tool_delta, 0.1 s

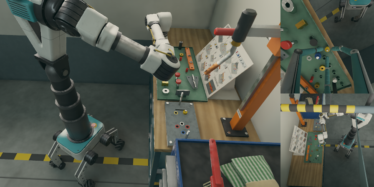R 135 737 972, -1 100 0, -47 0 88, 36, tips 0 -24 199, 21 12 199, -21 12 199. Base. Camera 1583, 1 72 69, 100 -2 0

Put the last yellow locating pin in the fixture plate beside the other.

R500500502500499500499i500500500m499501500 B500500500
